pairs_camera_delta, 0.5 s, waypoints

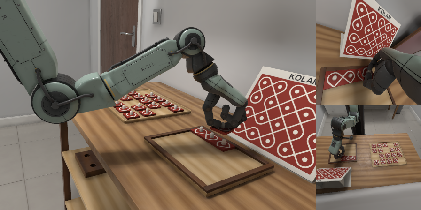R 184 69 698, -7 94 32, 99 11 -10, 0, tips 22 42 128, 25 68 130, 8 54 76, -13 51 67. Base. Camera 340, 7 -95 -31

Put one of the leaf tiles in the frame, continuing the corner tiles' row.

position x=+26 y=+37 z=-37 rotation rx=-1.5 ry=+12.8 rz=+3.9 thumb thumb_x=+1 thumb_y=+4 thumb_z=-2 index index_x=+1 index_y=-4 index_z=-2 middle middle_x=+0 middle_y=+0 middle_z=+0 ring ring_x=+0 ring_y=-1 ring_z=+1
